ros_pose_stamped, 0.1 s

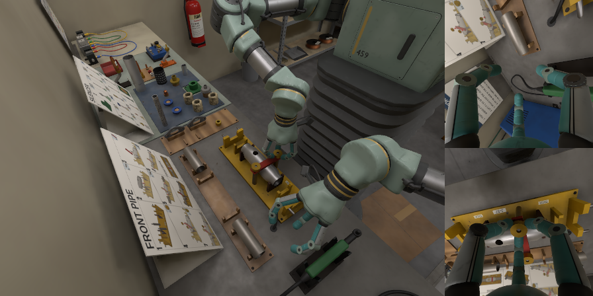R 400 -44 114, 0 0 -100, 68 73 0, 24, tips 0 -20 146, 17 10 146, -18 10 146. L 566 172 166, 57 -7 -82, -82 -5 -57, 68, tips 0 42 147, 36 -21 147, -36 -21 147. Base. Camera 764 255 687, -30 -57 -76, -84 53 -7
right_pose: {position: {x: 0.3998, y: -0.0439, z: 0.1137}, orientation: {x: -0.367, y: -0.930, z: 0.000, w: 0.000}}
right_gripper: {position: 0.0241}
right_thumb: {thumb_x: 0.0000, thumb_y: -0.0200, thumb_z: 0.1463}
right_index: {index_x: 0.0174, index_y: 0.0097, index_z: 0.1461}
right_middle: {middle_x: -0.0175, middle_y: 0.0100, middle_z: 0.1460}
left_pose: {position: {x: 0.5661, y: 0.1724, z: 0.1657}, orientation: {x: -0.683, y: 0.665, z: -0.242, w: 0.182}}
left_gripper: {position: 0.0676}
left_thumb: {thumb_x: 0.0000, thumb_y: 0.0417, thumb_z: 0.1466}
left_index: {index_x: 0.0362, index_y: -0.0210, index_z: 0.1468}
left_middle: {middle_x: -0.0362, middle_y: -0.0210, middle_z: 0.1468}
base: {forward: 0.0000, left: 0.0000, turn_left: 0.000}

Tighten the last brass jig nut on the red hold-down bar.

right_pose: {position: {x: 0.4001, y: -0.0439, z: 0.1144}, orientation: {x: -0.639, y: -0.769, z: 0.000, w: 0.001}}
right_gripper: {position: 0.0096}
right_thumb: {thumb_x: 0.0000, thumb_y: -0.0077, thumb_z: 0.1410}
right_index: {index_x: 0.0034, index_y: 0.0018, index_z: 0.1391}
right_middle: {middle_x: -0.0045, middle_y: 0.0020, middle_z: 0.1390}
left_pose: {position: {x: 0.5660, y: 0.1722, z: 0.1658}, orientation: {x: -0.683, y: 0.665, z: -0.242, w: 0.182}}
left_gripper: {position: 0.0680}
left_thumb: {thumb_x: 0.0000, thumb_y: 0.0416, thumb_z: 0.1472}
left_index: {index_x: 0.0366, index_y: -0.0212, index_z: 0.1469}
left_middle: {middle_x: -0.0366, middle_y: -0.0211, middle_z: 0.1469}
base: {forward: 0.0001, left: 0.0000, turn_left: 0.000}
